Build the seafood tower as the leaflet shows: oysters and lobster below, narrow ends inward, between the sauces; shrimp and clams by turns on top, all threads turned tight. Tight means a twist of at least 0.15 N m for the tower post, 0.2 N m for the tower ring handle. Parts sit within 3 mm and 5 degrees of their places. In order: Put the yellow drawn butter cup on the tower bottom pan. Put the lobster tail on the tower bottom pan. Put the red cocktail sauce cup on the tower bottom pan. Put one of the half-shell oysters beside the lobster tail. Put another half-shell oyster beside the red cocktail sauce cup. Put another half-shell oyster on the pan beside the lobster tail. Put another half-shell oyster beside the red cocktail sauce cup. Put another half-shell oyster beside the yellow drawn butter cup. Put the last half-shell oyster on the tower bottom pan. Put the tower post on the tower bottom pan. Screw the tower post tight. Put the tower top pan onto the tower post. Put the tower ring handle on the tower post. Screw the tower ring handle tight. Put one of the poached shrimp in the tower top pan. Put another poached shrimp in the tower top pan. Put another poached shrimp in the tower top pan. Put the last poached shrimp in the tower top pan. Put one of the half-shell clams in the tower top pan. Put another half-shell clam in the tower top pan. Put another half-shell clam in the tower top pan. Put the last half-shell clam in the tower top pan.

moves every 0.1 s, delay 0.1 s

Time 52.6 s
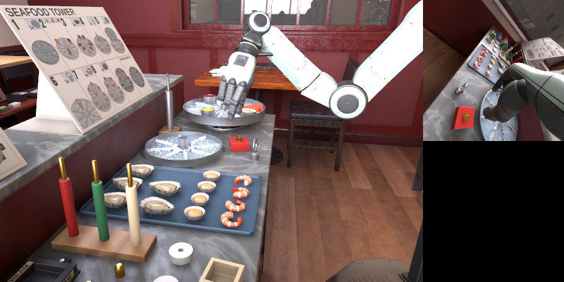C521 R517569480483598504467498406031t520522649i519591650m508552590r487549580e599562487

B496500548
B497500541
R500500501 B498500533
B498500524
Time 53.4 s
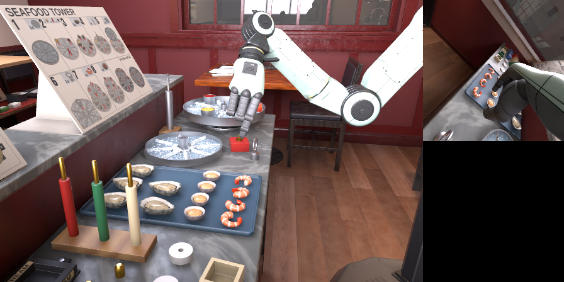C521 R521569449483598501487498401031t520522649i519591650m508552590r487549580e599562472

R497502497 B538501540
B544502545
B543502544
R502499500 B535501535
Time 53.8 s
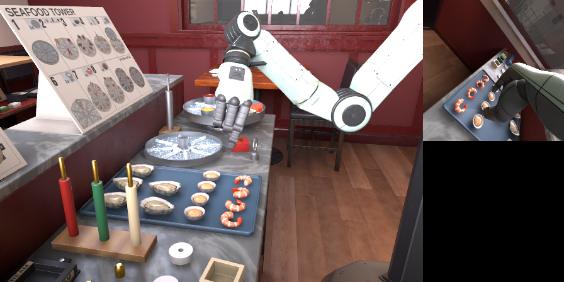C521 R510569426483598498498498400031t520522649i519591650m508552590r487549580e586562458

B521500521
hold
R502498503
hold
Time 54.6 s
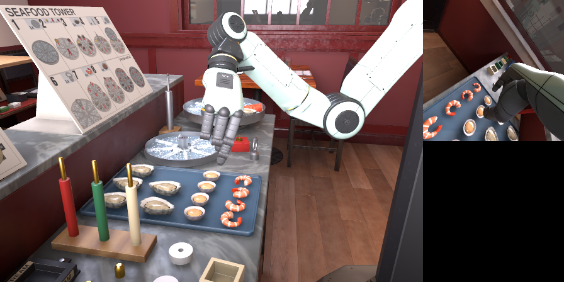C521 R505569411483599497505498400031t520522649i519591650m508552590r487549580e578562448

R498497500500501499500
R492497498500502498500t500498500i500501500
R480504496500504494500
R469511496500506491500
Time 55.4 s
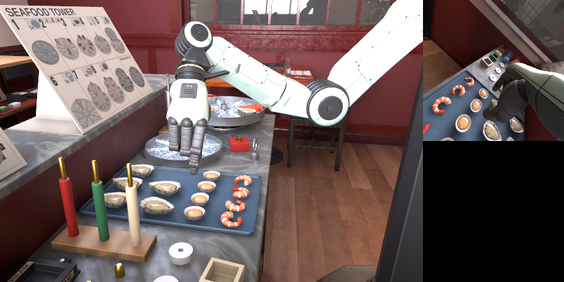C521 R490575410499600498494498400033t519520649i519592650m508552590r487549580e566552448

R476518514499507493500
R478518516499506493500
R481516515499505494500
R486512512499504496500
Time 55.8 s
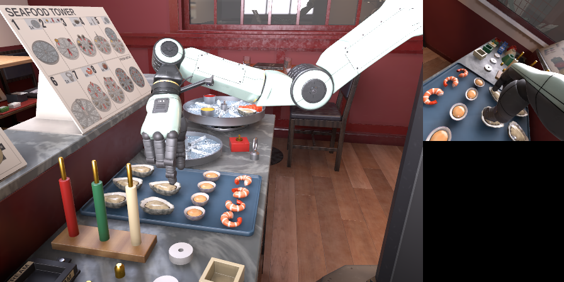C521 R480583416513599496484498401033t519520649i519592650m508552590r487549580e557543451

R493507508500503498500
hold
R500500500
hold
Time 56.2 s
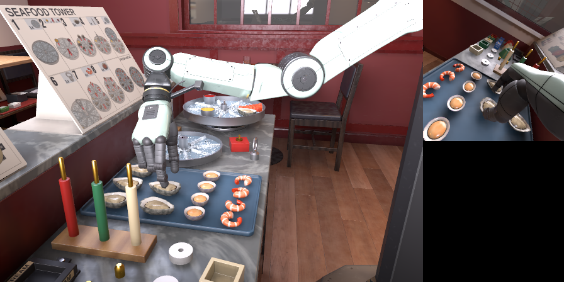C521 R476587420517598495479498402033t519520649i519592650m508552590r487549580e553538453

hold
R499502502500501500500
R498505504
R498509505500501500500
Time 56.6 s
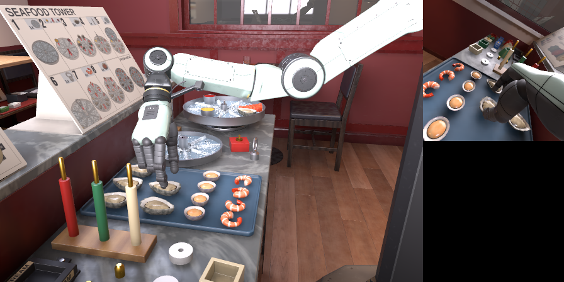C521 R476588420517598495478498402033t519520649i519592650m508552590r487549580e554538453

R498512505500501501500
R499513503500501501500
R500512501500501500500
R500508500
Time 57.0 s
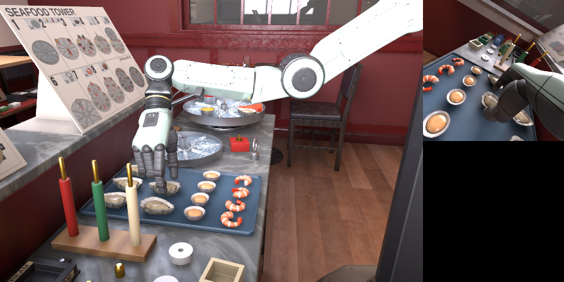C521 R475593422516599494477498403033t519520649i519592650m508552590r487549580e554538454

R500504500
hold
hold
Rt500503500i500497500
Rt500506500i500493500
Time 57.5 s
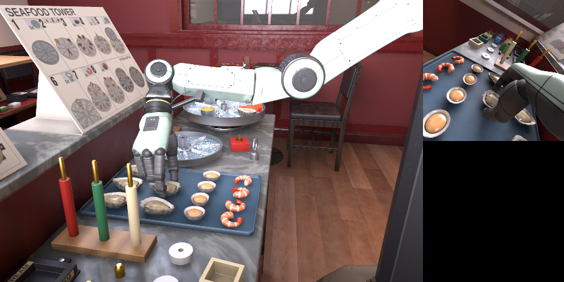C521 R475594422516599494477498403033t519520649i519592650m508552590r487549580e554538454

hold
Rt500505500i500493500
Rt500502499i500495499
Rt500506499i501492498m500500497r500500497
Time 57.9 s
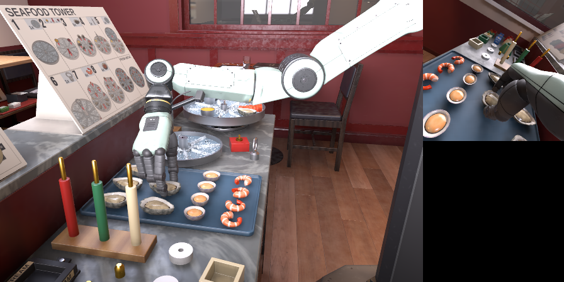C521 R475594422516599494477498403027t519524649i519587651m508552590r487549580e554538454

Rt500507499m500499496r500500496
Rt501509499i501493499
Rm500500496r500500497
Rt501508499m500500496r500500497
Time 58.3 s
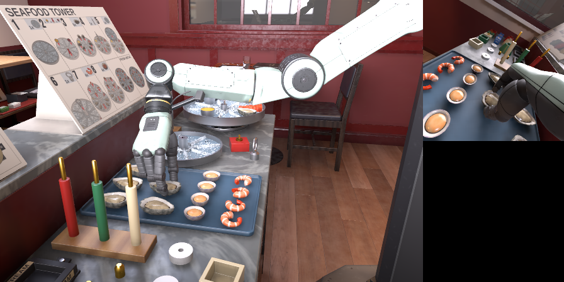C521 R475595422516599494477498403026t519524649i520586650m508552586r487549576e554538454

hold
R500499500m500500496r500501497
R500493501500501500500
R500485502500503500500m500501497r500501497
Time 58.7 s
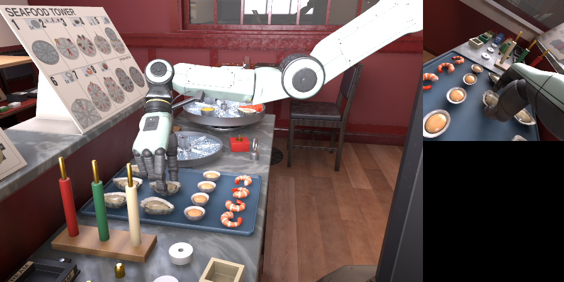C521 R475594422516599494477498403026t520524649i520586650m508552581r487549572e554538454

R500478506500509500500
R501473510500516500500m500501498r500501498
R503472519500521500500
R503473528500524500500
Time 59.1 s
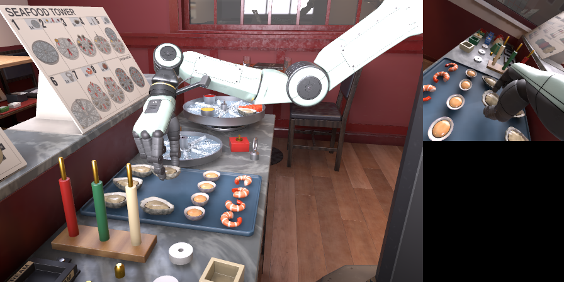C521 R475584425515599492460498408026t520524649i520586650m508553578r487550569e558543456

R503477537499527499500
R504481542499528499500
R504485545500529500500
R504488545500529500500
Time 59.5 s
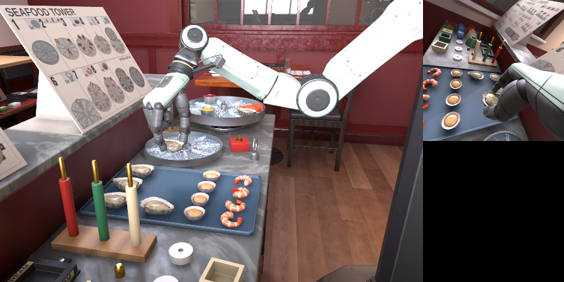C521 R477574442510598485426497432027t520524649i520586650m508553578r487551569e567552462

R504491545500528499500
R503492546501528499500
R503494546501528500500
R504495546501529500500
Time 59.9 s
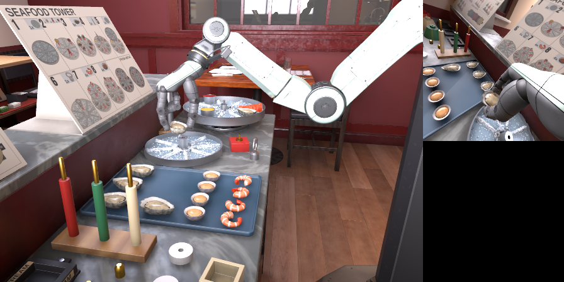C521 R478570462503598482405498470027t520524649i520586650m508553578r487551569e575558467

R504496547501529500500
R504497547501528500500
R504499546500528499500
R503499546500529499500
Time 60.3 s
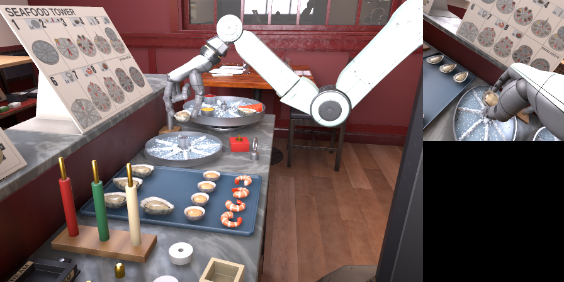C521 R480568482495598482401498514027t520524649i520586650m508553578r487551569e580561470

R503499546501529500500
R504500546502529500500
R504501546501529499500
R503502546501529499500
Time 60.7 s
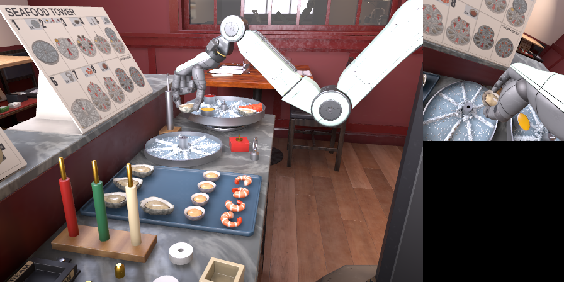C521 R481568502488598486416498555027t520524649i520586650m508553578r487551569e582562473

R503503547501528499500
R503502546501528500500
R503503546501529500500
R503504546501529499500
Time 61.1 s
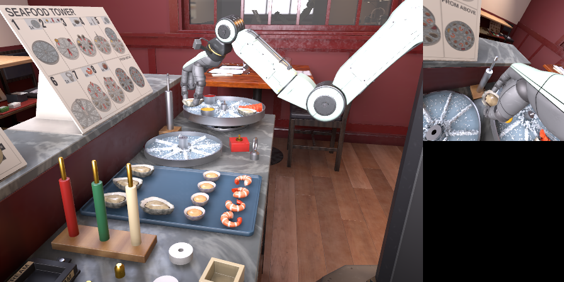C521 R483569523483598491447499585027t520524649i520586650m508553578r487551569e580560476

R502504546501529499500
R502505545501529499500
R502506545501529499500
R503507545501529499500
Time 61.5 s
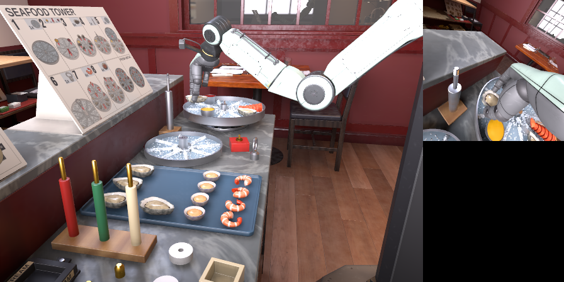C521 R484571543482598499489499599027t520524649i520586650m508553578r487551569e574553481

R503508542501527499500
R502509537501524499500
R501509529501519499500
R501508518501513500500
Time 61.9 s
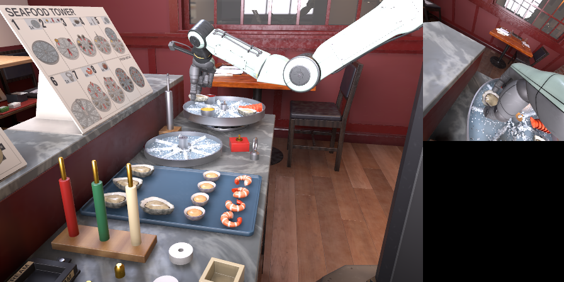C521 R485574561483598506528499596027t520524649i520586650m508553578r487551569e565542489

R500505509501508500500
R500502503
hold
hold
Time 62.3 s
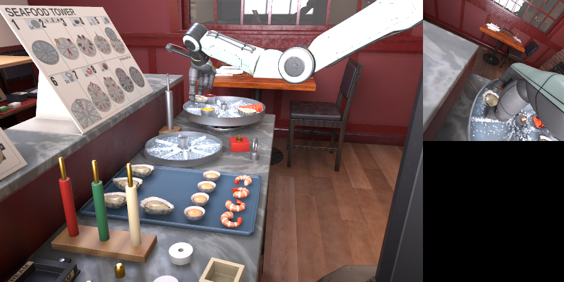C521 R485576565484598508537499593027t520524649i520586650m508553578r487551569e562537491

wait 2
R500503499
R501506499
R501509499
R501510499
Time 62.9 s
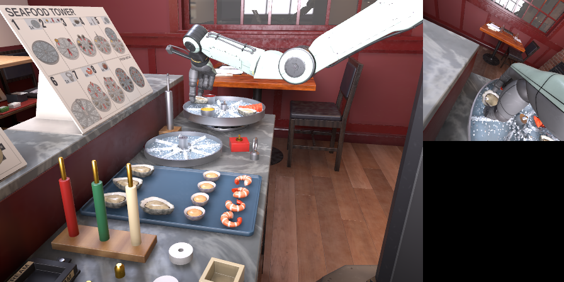C521 R485578565484598508537498593027t520524649i520586650m508553578r487551569e562537491

R500508499
R500505500t500506499i501494499
Rt500502500i500498500
Rt500499500i500501500
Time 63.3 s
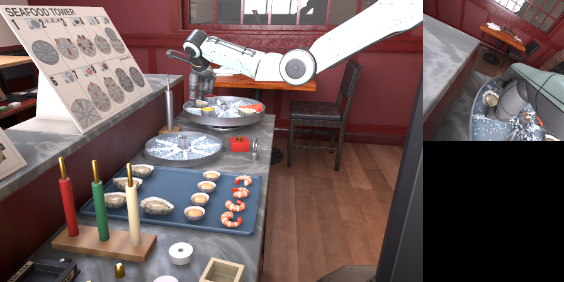C521 R485581565484598508537498593027t520524649i520586650m508553578r487551569e563538491

hold
Rt500499500i500501500
Rt500499500i500501500
Rt500497500i500503500
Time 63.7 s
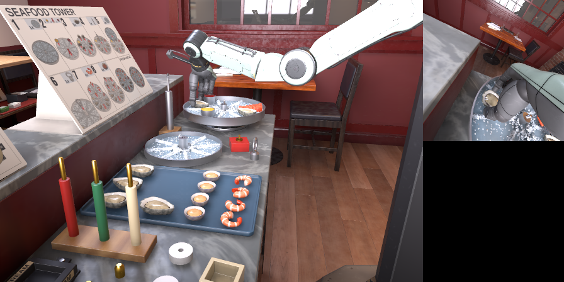C521 R485581565484598508537498593029t519522649i519588650m508553578r487551569e563538491

hold
Rt500499500m500499504r500499503
Rt500501500m500500507r500499506
Rm500500507r500499507
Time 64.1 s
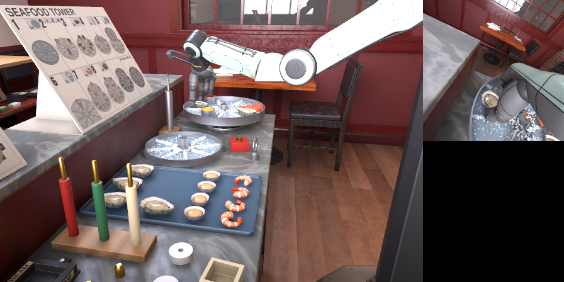C521 R485581565484598508537498593033t519520649i519590650m508553578r487550570e563538491

Rm500500507r500499506
Rt500501500r500499504
Rm499500504r500499503
hold
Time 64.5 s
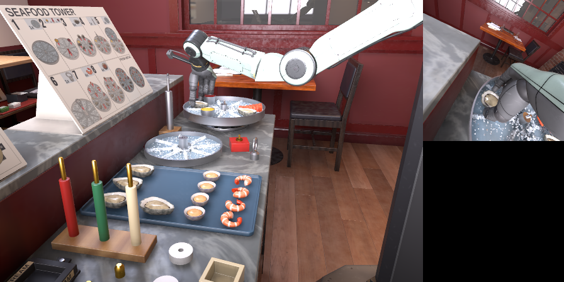C521 R485581565484598508537498593031t519521649i519591650m508552588r487549578e563538491

R500499500
R500492500
R500483499t500499500i500501500
R499475494500499500500
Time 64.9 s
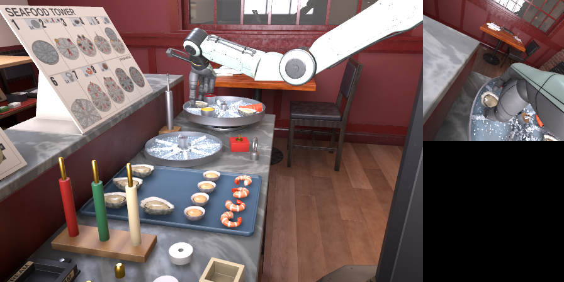C521 R485579565484598508537498593031t519522649i520591650m508553589r487548579e563538491

R497470487
R494472475500499500500t500499500
R492477463500498501500
R489486450500498501500
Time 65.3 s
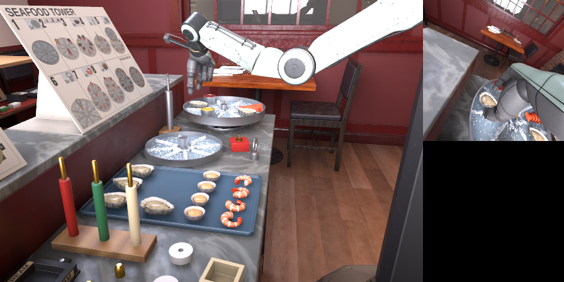C521 R484567557483598508535498594032t519521649i520592650m507553590r487548579e561537489

R487494442501498501500
R485500438501498502500
R485505437500498502500
R485508438500498501500
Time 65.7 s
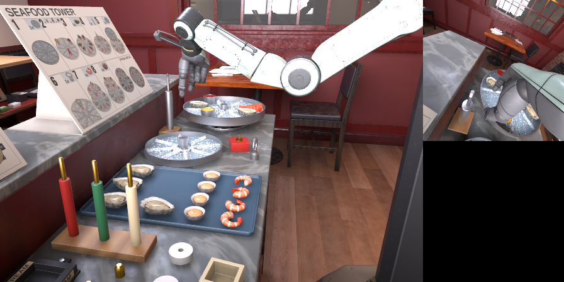C521 R477565532480598509532498595033t519520649i520592650m507553590r487548579e560542476

R486510438500498501500
R486512438500498502500
R486513439500498502500
R486515440500497502500
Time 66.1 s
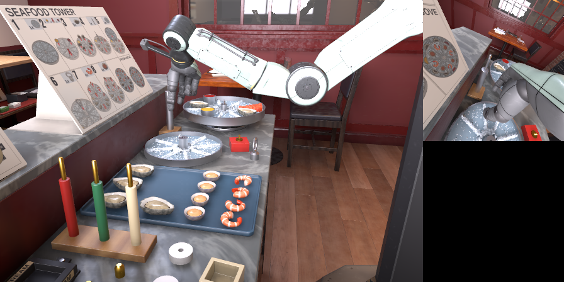C521 R471569504477597509530498595033t519520649i520592650m507553590r487548579e559545462

R486516440500497502500
R487516440500498502500
R487516440500498502500
R486518441500498502500
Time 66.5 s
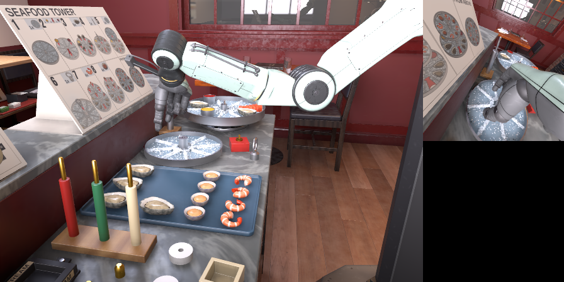C521 R465576478474596510527498596033t519520649i520592650m507553590r487548579e559545449

R486518442500498502500
R488518445499497502500
R489516451
R492512465500499501500
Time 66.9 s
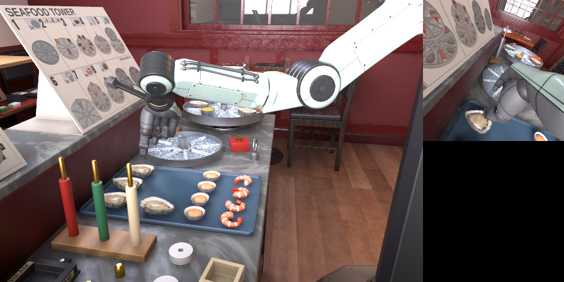C521 R459585453471595509523498597033t519520649i520592650m507553590r487548579e556539436

R495506478500499501500
R498503490
hold
hold
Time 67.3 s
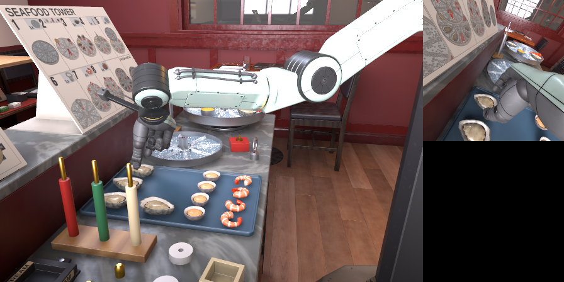C521 R457587444471595509523498597033t519520649i520592650m507553590r487548579e554534430

hold
hold
R500504501
R500509501
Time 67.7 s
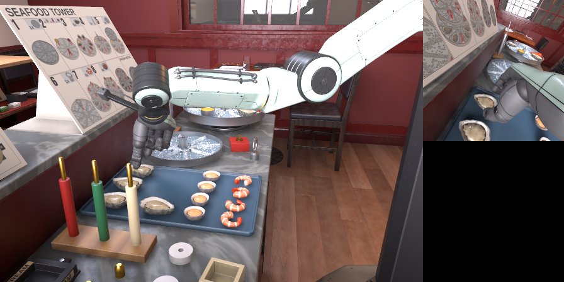C521 R457587444470595509523498597033t519520649i520592650m507553590r487548579e554534431

R500513501
R500515501
R500512500
R500507500
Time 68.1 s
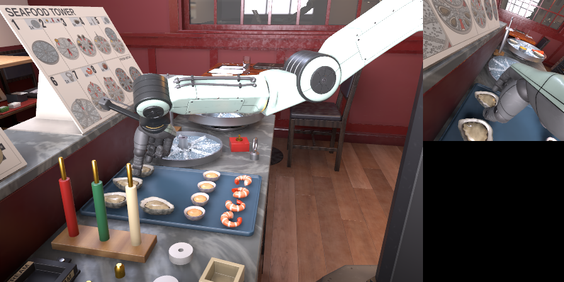C521 R457593445471595509523498597033t519520649i520592650m507553590r487548579e554534431

hold
hold
R500500500t500502500i500497500
Rt500506500i500494500
Ri500494500
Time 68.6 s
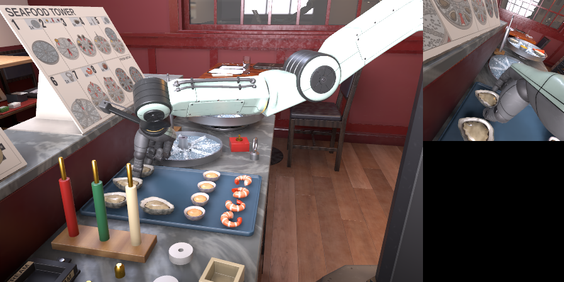C521 R457594445470595509523498597032t519521649i520591650m507553590r487548579e553534431

Rt500505500i500494500
Rt500502499i500496499
Rt500505499i500492498m500500497r500501498
Rt501506499m501500496r500500496
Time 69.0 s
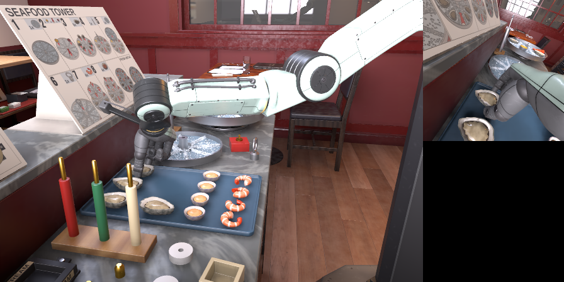C521 R457594445470595509523498597027t519524649i520587651m507553590r487548579e553534431

Rt501508499
Rm500500496r500500497
Rm500500496r500500497
Rt500507499i501494499m500500496r500500497
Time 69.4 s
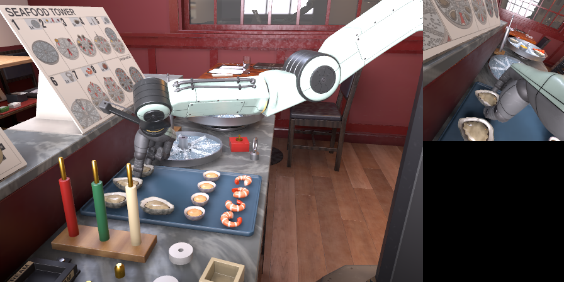C521 R457594445470595509523498597026t519524649i519586650m508553585r487548575e553534431

R500498500m500500496r500500497
R501492500
R501486501500498500500m500501497r500501498
R503484506500495500500
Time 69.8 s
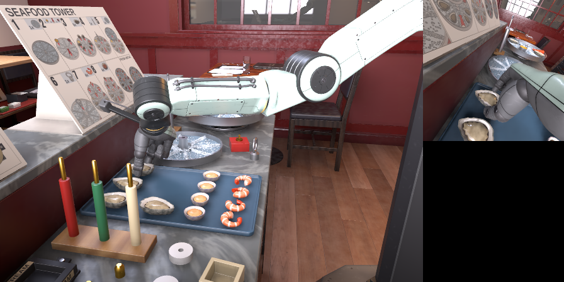C521 R457593445470595509523498597026t519524649i520586650m508553580r487549572e554534431

R506483511500492500500
R508483513500490500500r500502498
R511484517500489500500
R513486522500489500500
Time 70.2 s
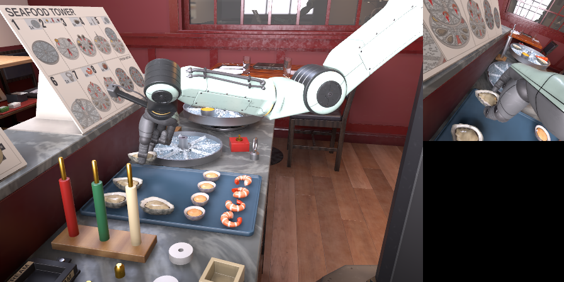C521 R459585448470595505512499599027t519524649i520586650m508554578r487550570e560543434

R514487525500489500500
R515488527500488500500
R519488533500486500500
R522487539500484501500
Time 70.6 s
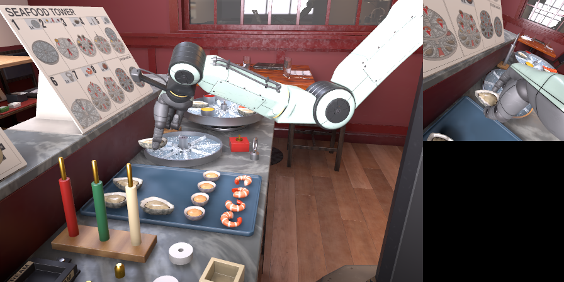C521 R465579459469595499494499600027t519524649i520586650m508554578r487551569e569554442

R526487544501483501500
R529488549501483500500
R530489552500484500500
R530490553500484500500
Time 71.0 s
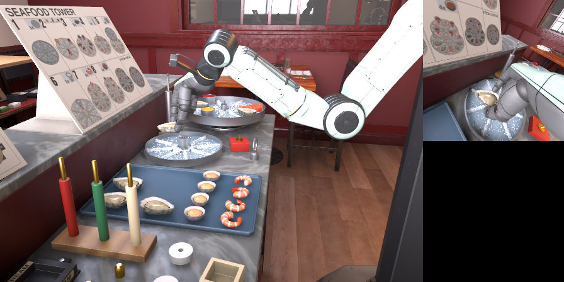C521 R476574477470595492469498595027t519524649i520586650m508554578r487551569e582564453

R531492553500486500500
R531493554500487500500
R531494554500488500500
R532494554501490500500
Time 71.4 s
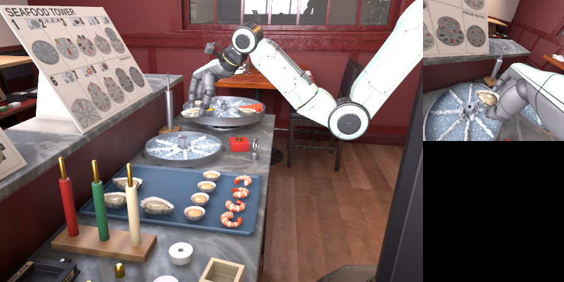C521 R490570501472595485448499585027t519524649i520586650m508554578r487551569e592569466

R532496554501492500500
R532496554500493499500
R531498553500495499500
R531499553500497500500
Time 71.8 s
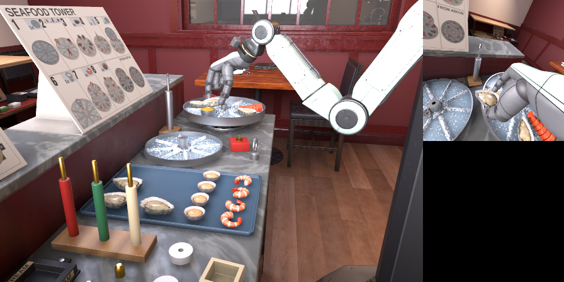C521 R505568524475595481437499577027t519524649i520586650m508554578r487551569e598569478

R532500553500498500500
R532501554
R532504554
R532507553501502500500
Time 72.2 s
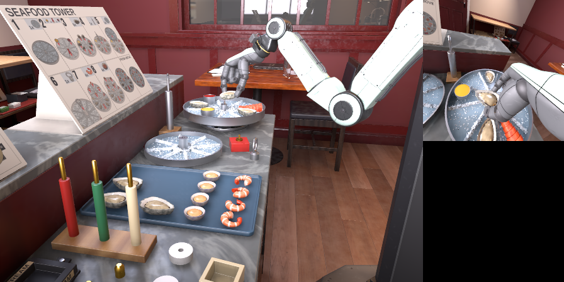C521 R519568548476595480434499575027t519524649i520586650m508554578r487551569e602567489

R529510548501503500500
R525514540501504500500
R517515527
R508514513501502499500
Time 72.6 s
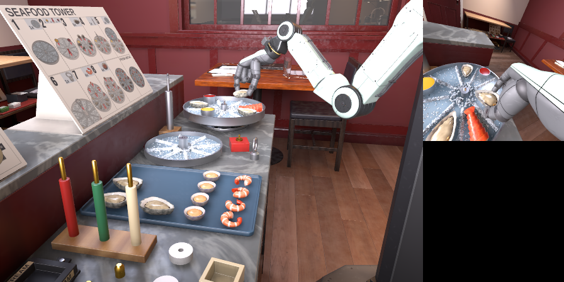C521 R531573569475595481436498577027t519524649i520586650m508554578r487551569e608565498

R503509504500502499500
hold
R500500500
hold
